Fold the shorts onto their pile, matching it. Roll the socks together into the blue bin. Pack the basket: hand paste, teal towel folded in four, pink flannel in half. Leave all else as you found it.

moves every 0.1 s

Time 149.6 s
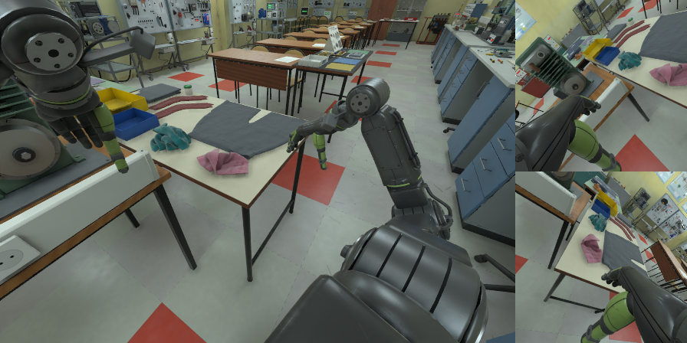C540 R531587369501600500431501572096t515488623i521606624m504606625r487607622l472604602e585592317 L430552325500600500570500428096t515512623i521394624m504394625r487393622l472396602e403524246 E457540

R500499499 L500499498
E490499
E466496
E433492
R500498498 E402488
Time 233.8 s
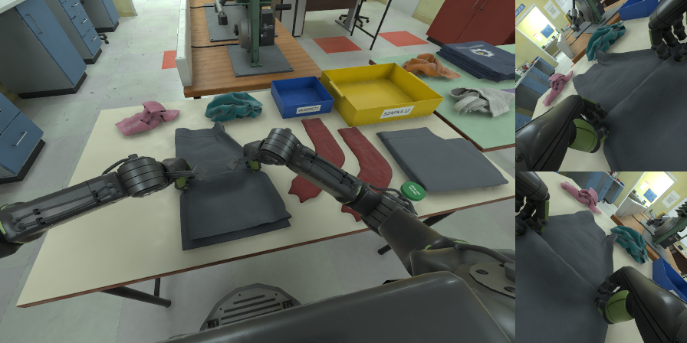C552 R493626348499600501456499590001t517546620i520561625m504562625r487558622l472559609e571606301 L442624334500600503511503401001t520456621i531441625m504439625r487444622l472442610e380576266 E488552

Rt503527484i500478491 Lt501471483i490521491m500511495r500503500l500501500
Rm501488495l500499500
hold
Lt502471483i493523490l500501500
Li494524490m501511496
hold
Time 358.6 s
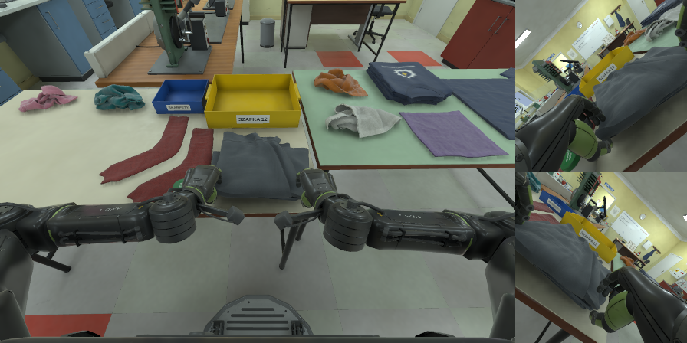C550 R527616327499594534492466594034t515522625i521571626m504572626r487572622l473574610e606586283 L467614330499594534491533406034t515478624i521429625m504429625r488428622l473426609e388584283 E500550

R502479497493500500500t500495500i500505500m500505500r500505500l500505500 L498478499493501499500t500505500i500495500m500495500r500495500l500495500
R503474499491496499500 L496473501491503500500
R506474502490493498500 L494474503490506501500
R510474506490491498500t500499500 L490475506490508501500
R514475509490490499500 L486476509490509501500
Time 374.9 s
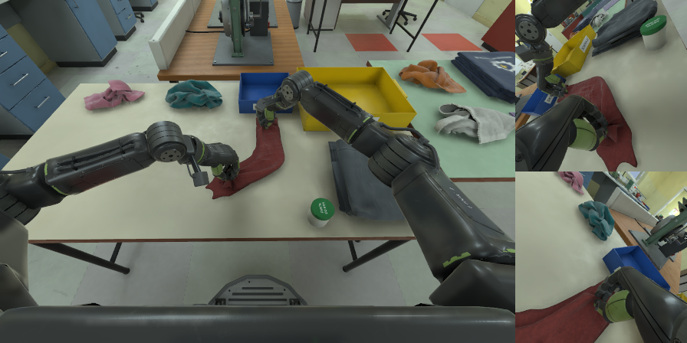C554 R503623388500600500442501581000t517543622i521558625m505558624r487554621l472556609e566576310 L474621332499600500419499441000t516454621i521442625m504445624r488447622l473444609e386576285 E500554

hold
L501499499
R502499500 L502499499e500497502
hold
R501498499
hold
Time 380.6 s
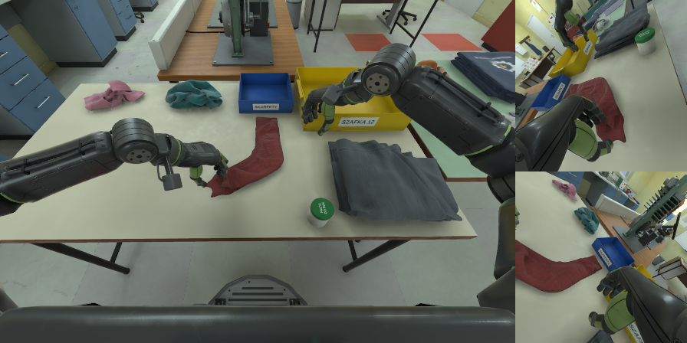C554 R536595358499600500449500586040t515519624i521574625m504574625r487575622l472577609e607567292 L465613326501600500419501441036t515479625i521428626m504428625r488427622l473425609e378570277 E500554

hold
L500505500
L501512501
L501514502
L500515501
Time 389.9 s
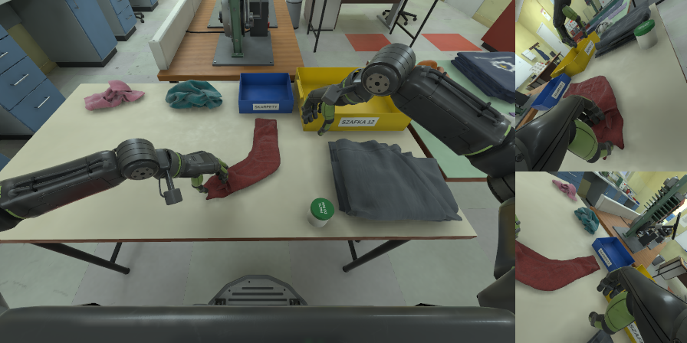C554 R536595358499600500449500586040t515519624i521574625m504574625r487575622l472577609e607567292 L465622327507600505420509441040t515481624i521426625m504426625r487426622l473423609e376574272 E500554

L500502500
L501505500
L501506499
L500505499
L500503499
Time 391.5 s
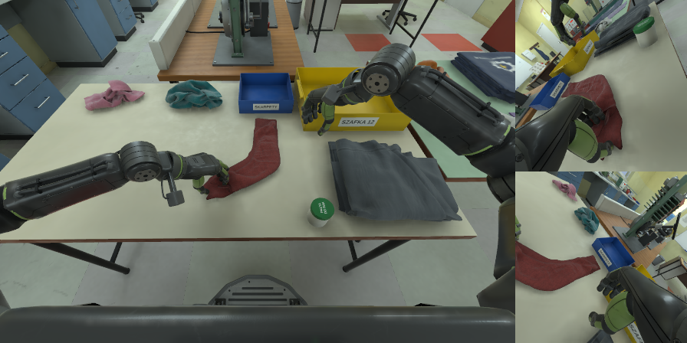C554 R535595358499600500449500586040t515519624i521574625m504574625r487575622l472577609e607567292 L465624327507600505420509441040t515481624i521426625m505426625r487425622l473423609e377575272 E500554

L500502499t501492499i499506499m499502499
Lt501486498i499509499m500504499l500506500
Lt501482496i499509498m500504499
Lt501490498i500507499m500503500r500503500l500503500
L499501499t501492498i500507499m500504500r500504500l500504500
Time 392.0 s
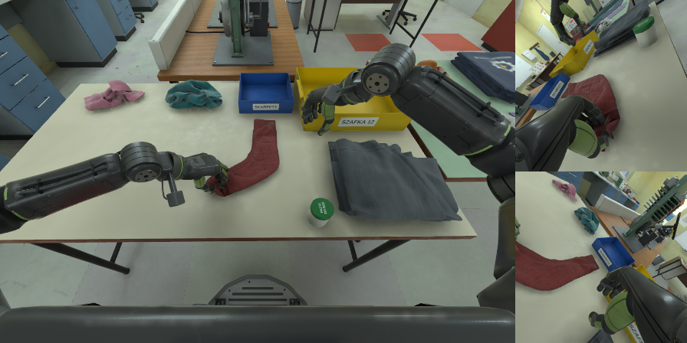C554 R535595358499600500449500586040t515519624i521574625m504574625r487575622l472577609e606567292 L465624327507600505420509441016t516465621i521436624m504431624r487433622l472431609e377575272 E500554

Lt499507503i501499501m500501501r500501500l500501500
L499501499500500500500t499508503i500496501m500498501r500502499l500502500
Lt499501501i500500501m500500501r500503499l500502500
L499502499t500501501i500498501m500499501r500503500l500503500
Lt500495499i500502500m500501500
Lt501490497i500505498m500503499r500502500l500502500
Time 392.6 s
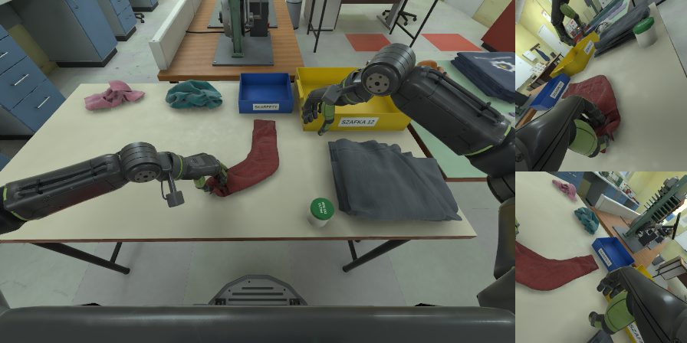C554 R536595358499600500449500586040t515519624i521574625m504574625r487575622l472577609e607567292 L465624327508600506420510441019t515468624i521436625m504433625r487437622l472435609e376575272 E500554

Lt501486496i500507498m500505499
hold
Lt499509503i500498502m500501501r500499500l500498500
L499502498t499507502i500497501m500499501r500501500l500501500
Lt499508503i500498501m500501501
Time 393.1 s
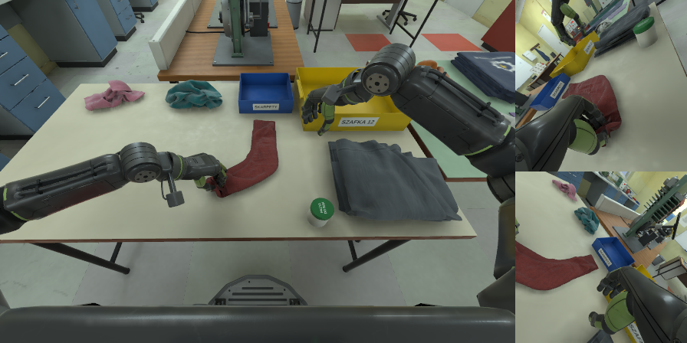C554 R535595358499600500449500586040t515519624i521574625m504574625r487575622l472577609e607567292 L465624327508600506420510441011t515464623i521440624m504437625r487438622l472436609e376575272 E500554

L500503499t500501501m500499501r500503500l500503500
Lt501494499i500502500m500501500
Lt501500500i500497501m500499500r500502500l500502500
L499502499t501494498i500501500m500502499
Lt501490496i500503499m500503499r500501500
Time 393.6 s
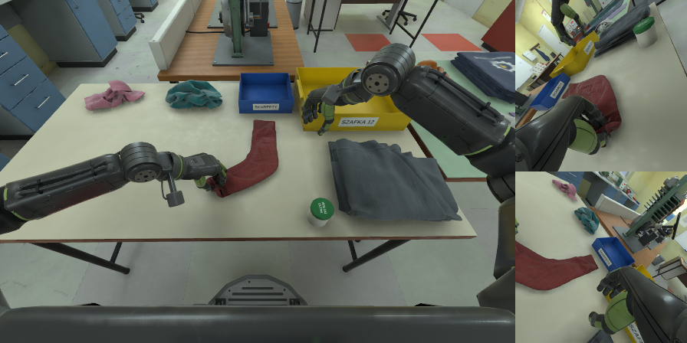C554 R535595358499600500449500586040t515519624i521574625m504574625r487575622l472577609e606567292 L465624327508600506420510441008t516462623i521440624m504438624r487441622l472439609e376575272 E500554

Lt499504501i500499501m500502501r500499500l500498500
Lt499502501i500498501m500498501r500501500l501500500
Lt500497500i500502500m500500501l500501500
L499503499t500502501i500498501m500499501r500502500l500503500
Lt500498499i500501500m500501500r500502500
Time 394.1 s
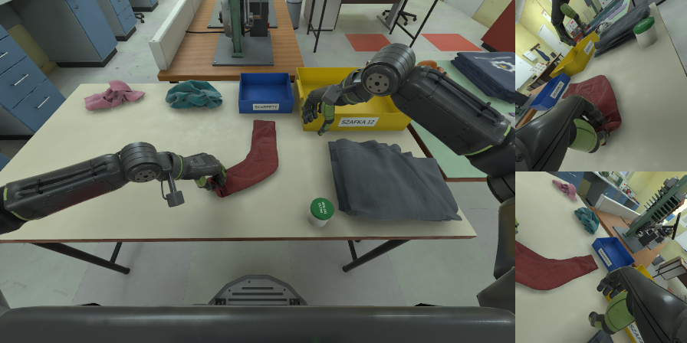C554 R535595358499600500449500586040t515519624i521574625m504574625r487575622l472577609e606567292 L465624327508600506420510441006t515461623i521441624m504440625r487442622l472440609e376575272 E500554

L499502498t500504502i500502501m500503501r500501500l500501500
Lt500501501i500498501m500499501r500501500l500501500
Lt500495499i500501500m500501500r500501500
Lt500499500m500501500r500504500l500503500
Lt501494498i500504499m500503499
Lt500499501i500503501m500504500r500506500l500505500
Lt500498501m500505500r500506500l500505500
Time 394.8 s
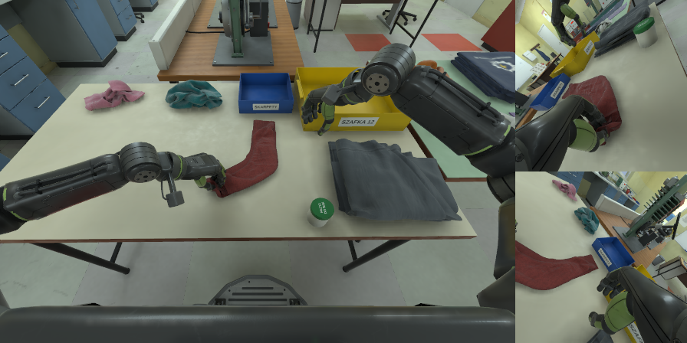C554 R535595358499600500449500586040t515519624i521574625m504574625r487575622l472577609e606567292 L465624327508600506420510441003t515460624i521442625m504442625r487447622l472444609e376575272 E500554

Li500498501r500506500l500505500
Lt500495500i500497500m500505500l501505500
L499503499t500493500m500506500
hold
Lt500495499i500502500m500502499r500498500l500498500
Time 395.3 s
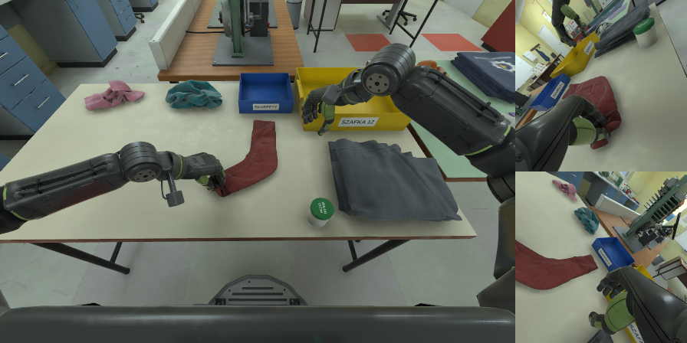C554 R535595358499600500449500586040t515519624i521574625m504574625r487575622l472577609e606567292 L465624327508600506420510441001t515459626i521441625m504446627r487452622l473451609e376575272 E500554

Lt501487496i500508499m500506498r500500499l500499500
L498503498t501481493i500511497m501508497
Lt502478491i500513496m501509496r500501500l500501500
Lt502477491m501509496r500501500
Ll500501500
hold
L499497499500500500500
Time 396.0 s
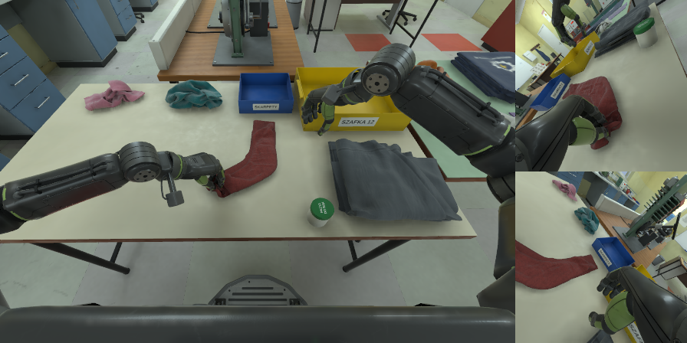C554 R535595358499600500449500586040t515519624i521574625m504574625r487575622l472577609e606567292 L465624327508600506420510441000t516458626i522443626m504447626r487453621l472451609e376575272 E500554

L499493498499500501500
L499490498
L499487498
L499484498
L499484498
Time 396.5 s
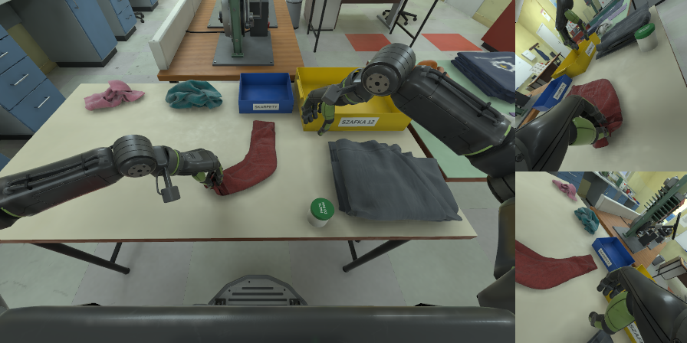C554 R536595358499600500449500586040t515519624i521574625m504574625r487575622l472577609e607567292 L465618326507600505420509441000t516458626i522443626m504447626r487453621l472451609e376573272 E500554

L499488499
L500494499499500500500
L500498499
hold
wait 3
L500500500
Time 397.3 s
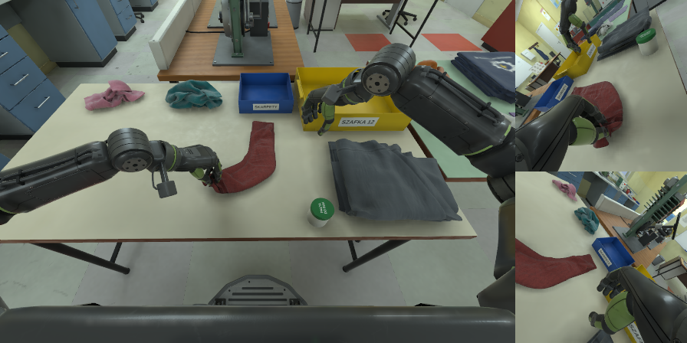C554 R536595358499600500449500586040t515519624i521574625m504574625r487575622l472577609e607567292 L464615326507600504420508441000t516458626i522443626m504447626r487453621l472451609e376572273 E500554

hold
L500499500
hold
hold
L504498502497500505500
L508496504494501510500
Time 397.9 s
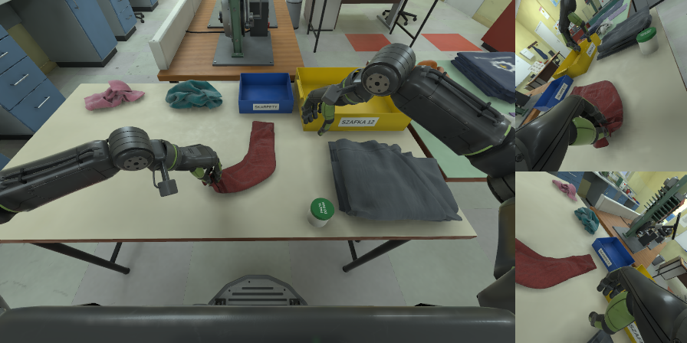C554 R536595358500600500449500586040t515519624i521574625m504574625r487575622l472577609e607567292 L465615327504600503420505440000t516458626i522443626m504447626r487453621l472451609e377572275 E500554

L511495506492502512500
L511496507492502513500
L512497507491502514500
L512498506491502514500
L513499506491502515500
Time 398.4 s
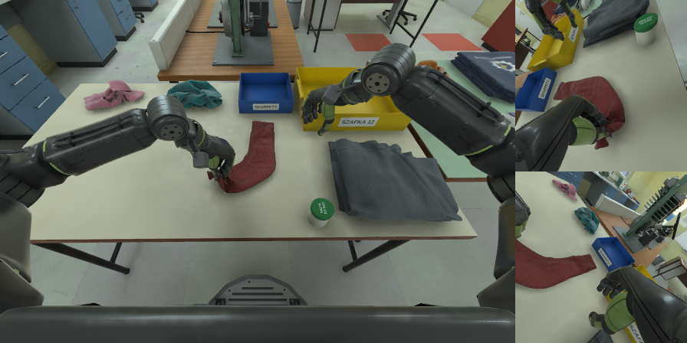C554 R535595357500600500449500586040t515519624i521574625m504574625r487575622l472577609e606567292 L470614330480597486420476445000t516458626i522443626m504447626r487453621l472451609e391570293 E500554

L513500507490501516500
L513501507490501516500
L513503507490501515500
L512505506491501515500
L511506506491501515500
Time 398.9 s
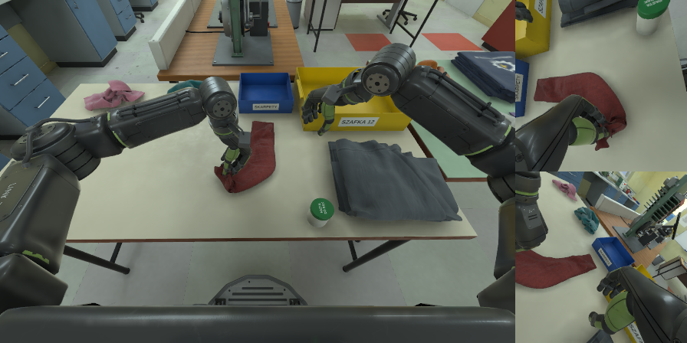C554 R535595357499600500449500586040t515519624i521574625m504574625r487575622l472577609e606566292 L475615334453583470431444455000t516458626i522443626m504448626r487453621l472451609e412567307 E500554

L511507505491500514500
L510507505492500514500
L509508505493501513500
L508507504494501510500
L504504501496500506500
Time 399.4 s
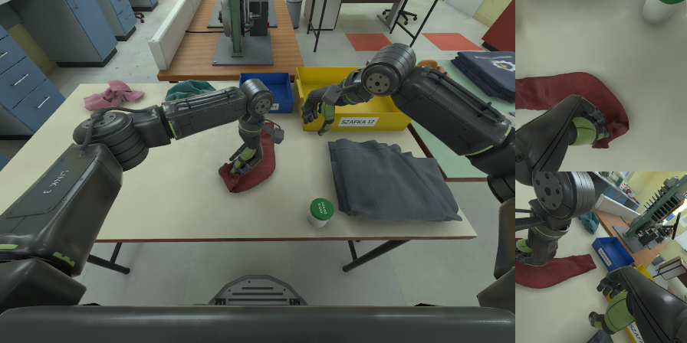C554 R535595357499600500449500586040t515519624i521574625m504574625r487575622l472577609e606566292 L480618336434563458447422466000t516458626i522444626m504448626r487453621l472451609e433566312 E500554

L501500499499500502500
L499499499
hold
hold
hold
hold
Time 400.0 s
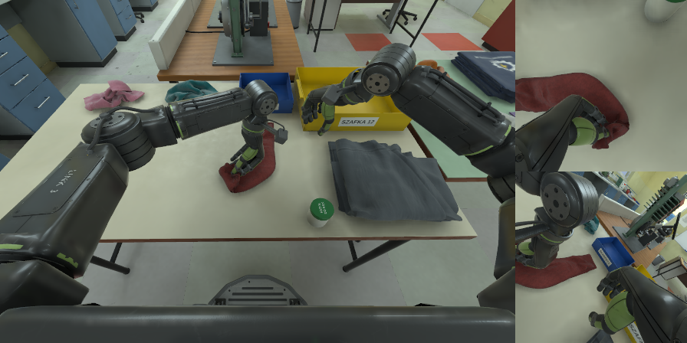C554 R535595357499600500449500586040t515519624i521574625m504574625r487575622l472577609e606566292 L480619337433561458449421466000t516458626i522444626m504448626r487453621l472451609e434566313 E500554

L501501500499500501500
L503503501498500502500
L504504502498501502500
L504503502498501502500
L502502501
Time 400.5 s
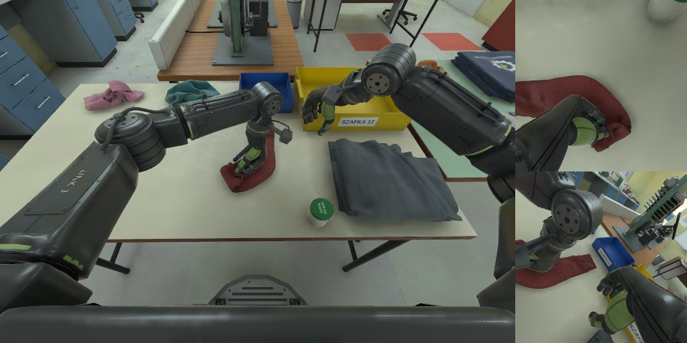C554 R535595357499600500449500586040t515519624i521574625m504574625r487575622l472577609e606566292 L482620338431558456451418470000t516458626i522444626m504448626r487453621l472451609e439566313 E500554

hold
hold
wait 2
Lt501477492
Lt500485495i499507497m500503498r500496501l499496500
Lt499499498i499500499m500496499r500492500l499492500
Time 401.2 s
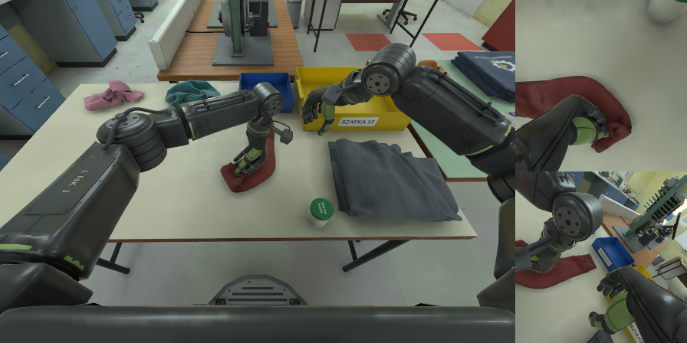C554 R535595357499600500449500586040t515519624i521574625m504574625r487575622l472577609e606566292 L482621338431558456451418470000t516458626i522443626m503447626r487451622l472449609e440567313 E500554

Lt499509498i499495499m500491499r500486501l500486500
Lt499511498i499494499m501490499r501491499l500488500
L499499499t499512498m501490500r500492500l501493500
Lt500506500m500491501l501496500
Lt500501501i500500501m500491502
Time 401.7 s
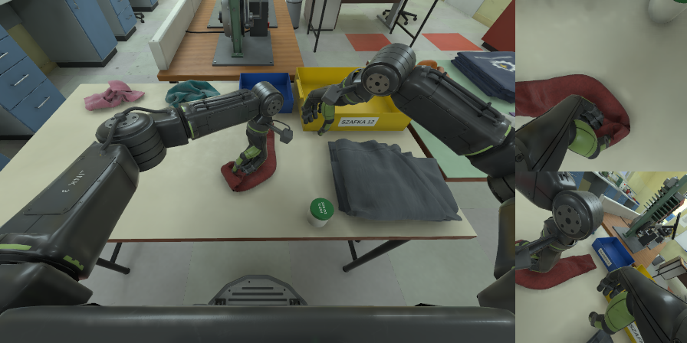C554 R535595357499600500449500586040t515519624i521574625m504574625r487575622l472577609e606567292 L482620338431558456451418469016t515470624i521437625m504442623r487438622l473436609e440566313 E500554

Lm500490503l500499500
Lm500490503
Lm500490503
Lm500489504
Lm499489504
L501501500t500501500i500499500m499487504r500499500l500499500
L508498504501500499500
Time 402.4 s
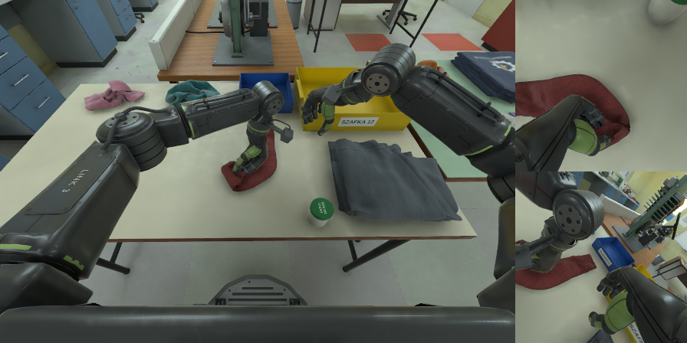C554 R535595357499600500449500586040t515519624i521574625m504574625r487575622l472577609e606567292 L483620339431558456451419469016t515469625i521438626m504439625r487437622l472435609e440566313 E500554

L514494508503500496500t500505500i500495500m499483502r500495500l500495500
L510487506505500492500t500506500i500493500m500482501r500493500l500493500e496491502
L501480501506500489500m500485500
L496474498507500487500l500497500
L494472496508499487500t500506500i500495500m500502499r500495500l500495500
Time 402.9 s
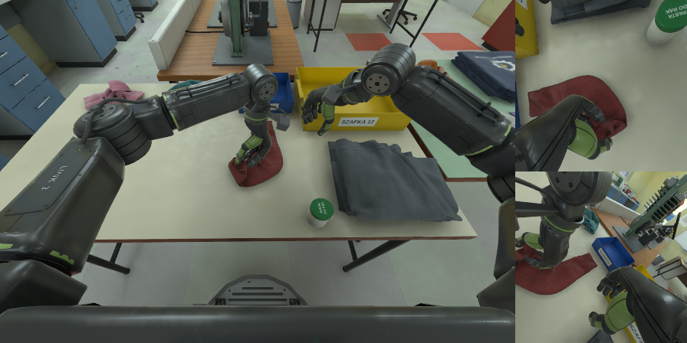C554 R535595357499600500449500586040t515519624i521574625m504574625r487575622l472577609e606566292 L486611340443574464437433461035t515475625i521430626m504419626r487430622l472428609e434562313 E500554

L493476495509499486500t500506500i500495500m500506499r500495500l500495500
L492482495509500485500m500506499
L490488494509500485500
L487491492509500485500m500502500
L483492489509500485500
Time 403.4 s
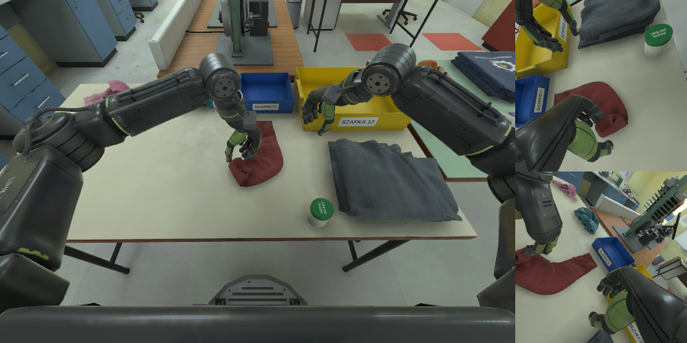C554 R535595357499600500449500586040t515519624i521574625m504574625r487575622l472577609e606566292 L482604337466592479422461451040t515481625i521426626m504425625r487425622l472423609e413563308 E500554

L480492488509499485500
L478493487508500486500e455506473
L476494486508500486500
L474495484509500486500
L473496483508500486500
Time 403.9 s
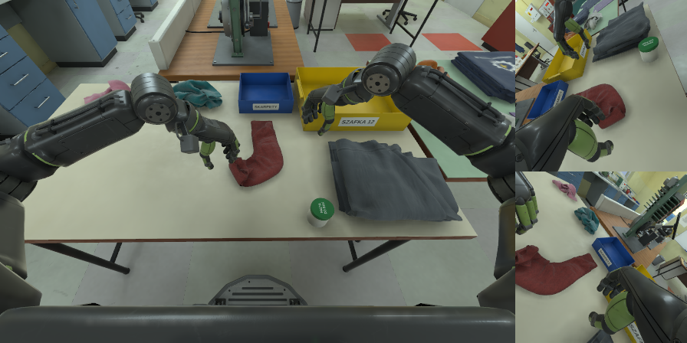C554 R535595357499600500449500586040t515519624i521574625m504574625r487575622l472577609e607566292 L471602331493600496416492447040t515481625i521426626m504426625r487425622l472423609e389567291 E500554

L473497483508500487500
L473498484507500488500
L473499484507500489500
L476499485506500490500
L486499491503500494500
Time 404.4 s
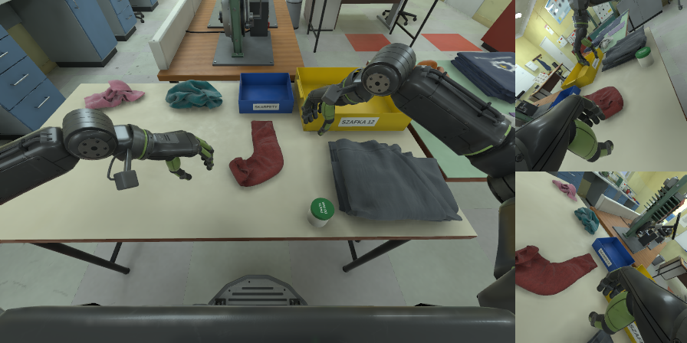C554 R536595358499600500449500586040t515519624i521574625m504574625r487575622l472577609e607567292 L458601323513599509417516447040t515481625i521426626m504426625r487425622l472423609e371566265 E500554

L496499497
L500500500500500500500
hold
hold
hold
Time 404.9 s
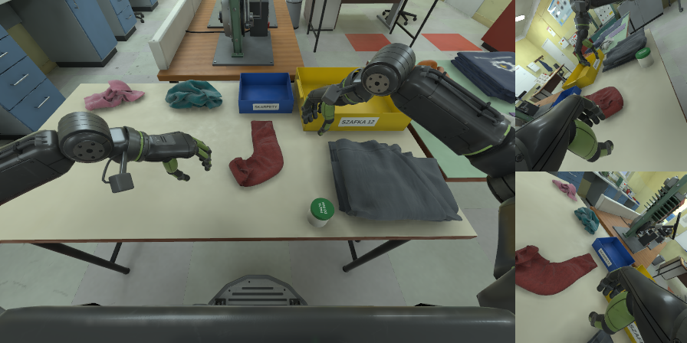C554 R535595358499600500449500586040t515519624i521574625m504574625r487575622l472577609e607567292 L458601323514599509417517447040t515481625i521426626m504426625r487425622l472423609e369565263 E500554

hold
Lt505498500i500496500m500499500
Lt528485498i501477499m500488502r500495501l500499500
Lt548464486i503455491m500468502r499475501l497492499
Lt549444469i505446480m500436488r497455494l493479495
Lt523435456i505455474m501436477r496443480l490466485
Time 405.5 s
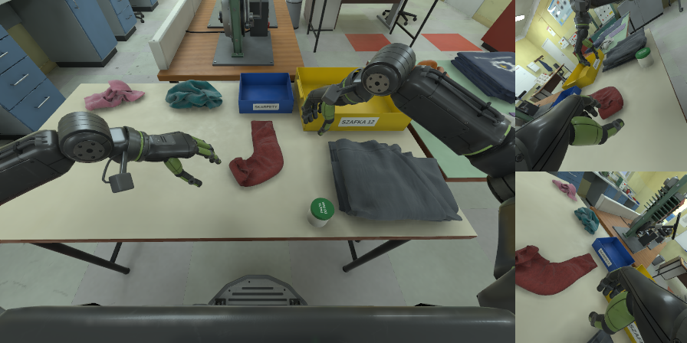C554 R536595358499600500449500586040t515519624i521574625m504574625r487575622l472577609e607567292 L458601323514599509417517447047t562451614i524384619m504393628r486402623l469415608e369565263 E500554

Lt496446460i503474480m501461481r497455477l491465479
Lt484467476m501486490r498475483l495478485
Lt488487492i500495495m500492492r499490491l499491493
Lt493496499r500497496l499495495
L504502500501500499500r500498497l499496495
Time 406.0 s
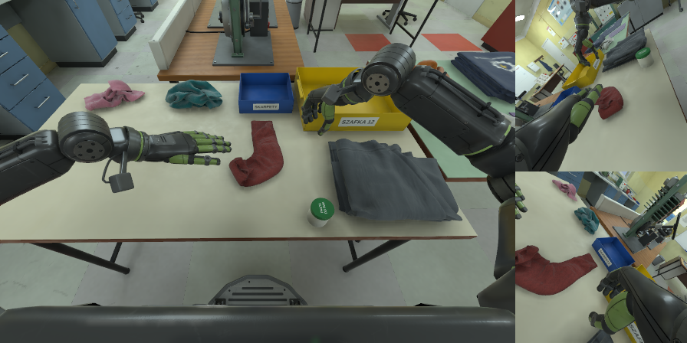C554 R536595358499600500449500586040t515519624i521574625m504574625r487575622l472577609e607567292 L458601323514599509417517447029t558397574i527357597m504348604r482356599l461381589e369565263 E500554

L509508501502501498500l499496496
L513514502502502496500
L515516502502501495500
L515518502503501495500t501500500
L514519502504502495500
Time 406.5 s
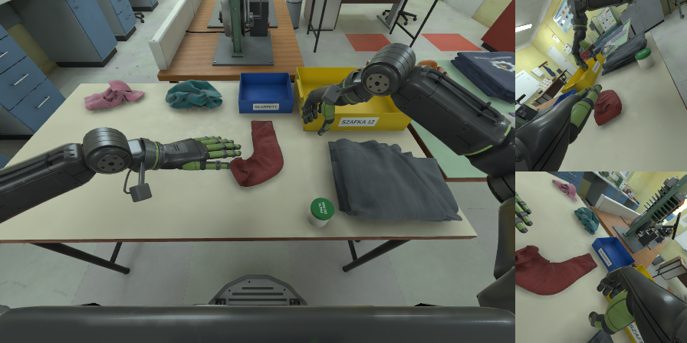C554 R536595358499600500449500586040t515519624i521574625m504574625r487575622l472577609e607567292 L464609325521597512417525449030t556396574i526356597m504346602r483355597l460377585e372571265 E500554

L512521501503502495500
L509522501503501495500t497499500
L506522501504501495500t496499500
L504522500504501495500t497499500
L502522499502501496500t501500500
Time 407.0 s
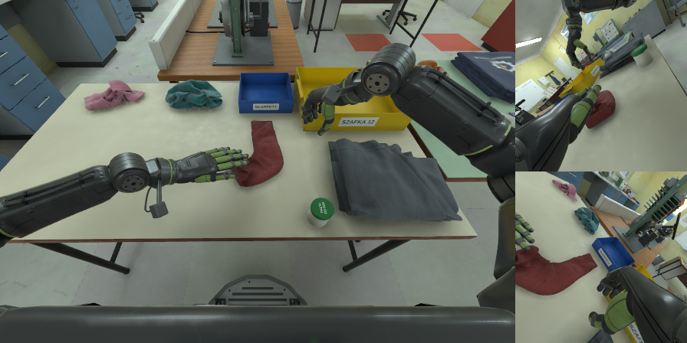C554 R535595358499600500449500586040t515519624i521574625m504574625r487575622l472577609e607567292 L469621326531593518419535454029t554396574i526356597m504346602r483355597l460377585e373577264 E500554

L501522499501501498500t503501500
L500520499t501500500
L500518499
L500514499
L500506499t501500500
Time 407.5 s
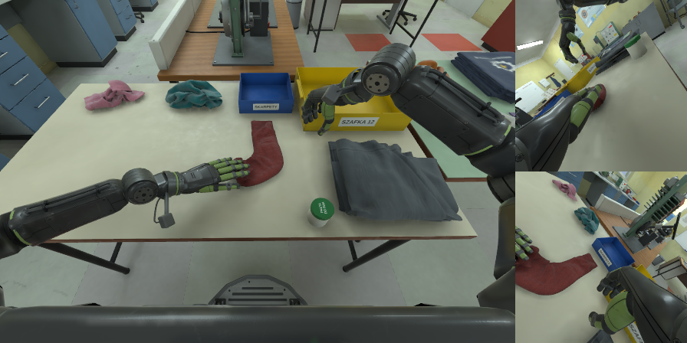C554 R536595358499600500449500586040t515519624i521574625m504574625r487575622l472577609e607566292 L470632326533593518419537455030t556396574i526356597m504346602r483355597l460377585e375581263 E500554

hold
Lt499500500
Lt497499500
Lt496499500
Lt496499500
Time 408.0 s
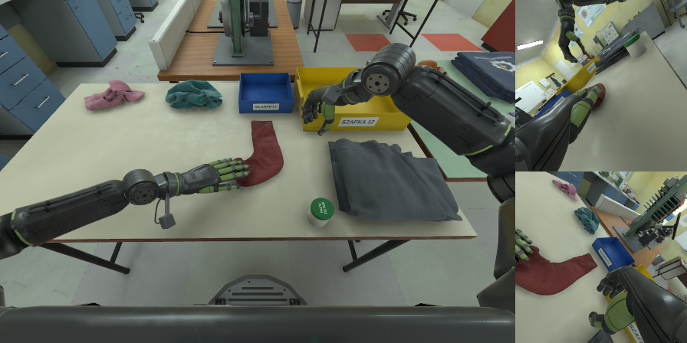C554 R536595358499600500449500586040t515519624i521574625m504574625r487575622l472577609e607567292 L469632326533593518419537455029t554395574i526356597m504346602r483355597l460377585e375581263 E500554

L501499499t501500500
L504500500500499500500
L507501501500498499500e504504504
L510502501500498499500
L511502502501497500500
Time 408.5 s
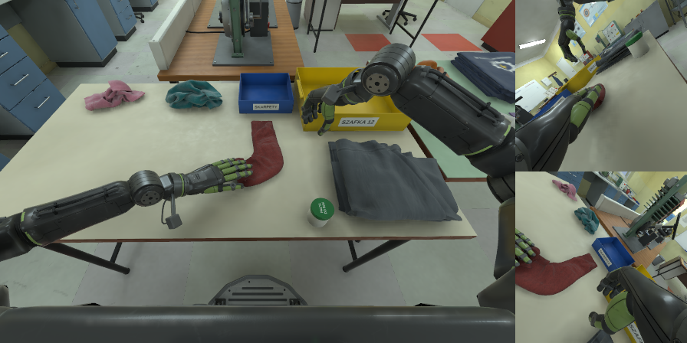C554 R536595358499600500449500586040t515519624i521574625m504574625r487575622l472577609e607567292 L473633327533593519421538452029t555396574i526356597m504346602r483355597l460377585e376583264 E500554

L512502501501497500500
L512500502501497500500
L513500502500497499500
L513501502500497499500
L513501502501496500500
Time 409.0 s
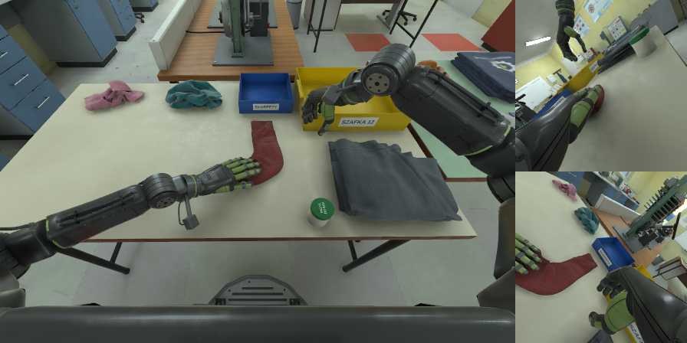C554 R535595358499600500449500586040t515519624i521574625m504574625r487575622l472577609e607567292 L479634329532592522424539448029t555396574i526356597m504346602r483355597l460377585e381592265 E500554

L513500502501495500500
L513500501501494499500
L512500501500494499500
L511499501500494500500
L510499501501495500500
